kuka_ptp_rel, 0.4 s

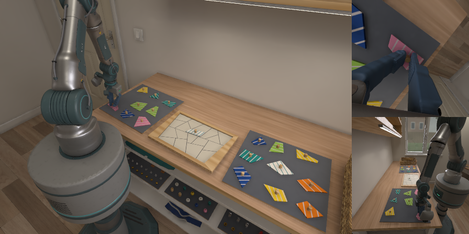R joints -20 40 122 32 16 -9, 451 193 865, 1 16 -99, 2 99 16, 12. Torso joints 243. Base. Camera -365 -561 1580, 72 30 -62, 38 -93 -1

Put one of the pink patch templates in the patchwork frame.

PTP_REL {A1 1.23, A2 -3.85, A3 1.37, A4 -3.84, A5 2.25, A6 4.57}
GRIP(8.9)
